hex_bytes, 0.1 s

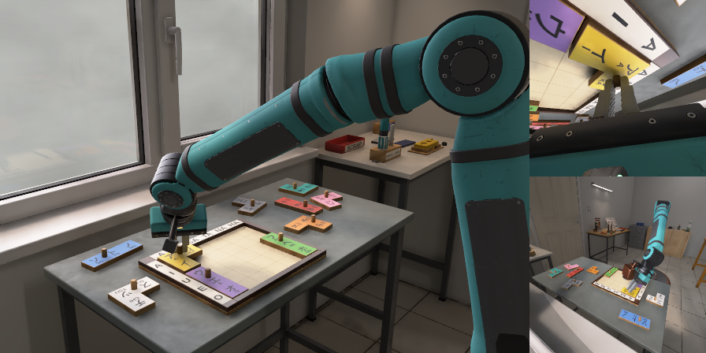R -180 491 1001, -10 85 52, -98 0 -19, 11. Camera 534, 0 31 95, 100 -1 0

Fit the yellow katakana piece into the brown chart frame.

801800809800800800FFF
